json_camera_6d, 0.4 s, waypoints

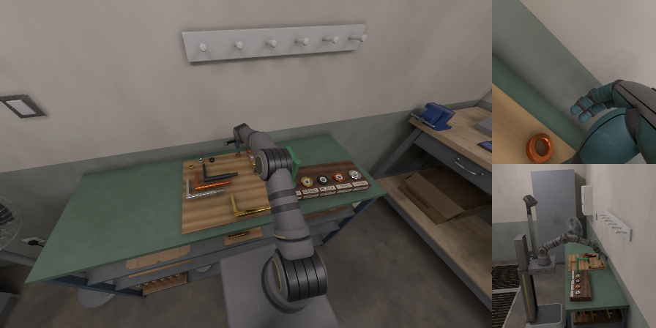R -46 -88 927, 0 68 73, -15 -72 67, 67, tips 13 -1 105, 18 79 105, 3 79 105. Base. Camera 688, 0 -68 -74
{"arm": {"position": [-0.046, -0.088, 0.927], "rotation": [-0.989, 0.108, -0.101, -0.148, -0.725, 0.673], "gripper": 0.067, "thumb": [0.013, -0.001, 0.105], "index": [0.018, 0.079, 0.105], "middle": [0.003, 0.079, 0.105]}, "base": [0.000, 0.000, 0.000]}

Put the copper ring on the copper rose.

{"arm": {"position": [-0.047, -0.082, 0.935], "rotation": [-0.989, 0.110, -0.102, -0.150, -0.725, 0.672], "gripper": 0.068, "thumb": [0.013, 0.000, 0.105], "index": [0.018, 0.079, 0.105], "middle": [0.003, 0.080, 0.105]}, "base": [0.000, 0.000, 0.000]}
